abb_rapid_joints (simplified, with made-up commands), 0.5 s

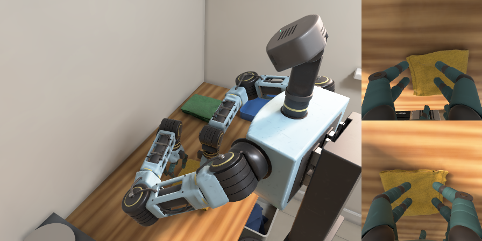R joints 74 7 -100 110 71 -85 2, 283 56 112, 1 -1 -100, -24 97 -1, 40, tips 18 -28 131, 19 28 131, -19 28 131, -19 -28 131. L joints 50 39 -66 111 61 -97 164, 411 124 118, 0 0 -100, 17 -99 0, 50, tips 19 34 131, 19 -33 131, -19 -34 131, -19 33 131. Torso joints 744. Base. Camera -160 620 987, 56 -53 -63, -71 -70 -4
T_ROB_R: MoveAbsJ [74.3,6.7,-100.3,109.9,70.8,-84.9,1.5], v10, fine, tool0;
T_ROB_R: g_MoveTo 40.4;
T_ROB_R: Set_thumb [18.3,-28.1,131.2];
T_ROB_R: Set_index [18.6,28.5,130.7];
T_ROB_R: Set_middle [-18.6,28.4,130.9];
T_ROB_R: Set_ring [-18.6,-28.1,131.0];
T_ROB_L: MoveAbsJ [50.0,38.5,-65.9,111.3,60.6,-97.4,163.9], v10, fine, tool0;
T_ROB_L: g_MoveTo 50.3;
T_ROB_L: Set_thumb [19.0,33.6,131.1];
T_ROB_L: Set_index [18.6,-33.0,131.1];
T_ROB_L: Set_middle [-18.6,-33.5,130.9];
T_ROB_L: Set_ring [-18.6,33.5,131.1];
Set_torso [743.7];
Set_base [0.0,0.0,0.0];

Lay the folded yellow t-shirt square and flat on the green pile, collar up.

T_ROB_R: MoveAbsJ [76.3,12.4,-100.1,114.4,72.0,-84.2,-0.1], v60, fine, tool0;
T_ROB_R: g_MoveTo 40.7;
T_ROB_R: Set_thumb [18.3,-28.0,131.2];
T_ROB_R: Set_index [18.6,28.9,130.6];
T_ROB_R: Set_middle [-18.6,28.7,130.8];
T_ROB_R: Set_ring [-18.6,-28.5,130.9];
T_ROB_L: MoveAbsJ [50.5,37.9,-65.8,110.5,61.1,-98.2,163.7], v10, fine, tool0;
T_ROB_L: Set_thumb [18.9,34.0,130.8];
T_ROB_L: Set_index [18.6,-33.6,130.9];
T_ROB_L: Set_middle [-18.6,-34.2,130.7];
T_ROB_L: Set_ring [-18.6,33.4,131.2];
